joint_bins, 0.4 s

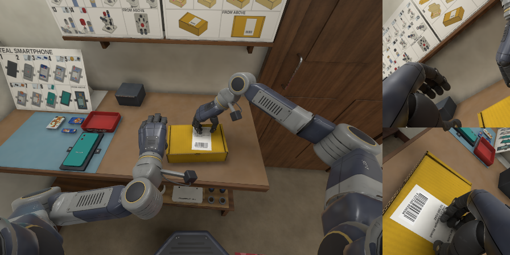R joints 31 74 -78 76 94 -74 -47, 512 -61 87, 0 -8 -100, 4 100 -8, 30, tips 15 24 125, 22 69 125, 5 68 125, -13 70 122, -27 72 110. L joints 50 44 -116 133 138 91 -105, 436 92 175, 72 2 -69, -69 -2 -72, 50, tips 15 -14 124, 21 -79 125, 4 -79 125, -13 -80 122, -28 -82 110. Torso joints 549. Base. Head 0 50. Camera 109 0 586, 64 0 -77, 0 -100 0

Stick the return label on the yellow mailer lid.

120 130 131 112 131 126 119 84 128 128 128 128 129 129 128 128 128 128 128 128 128 128 128 128 128 129 128 128 128 128 131 128 128 128 128 128 128 128 128 128 128 128 128 128 128 128 128 128 128 128 128 128
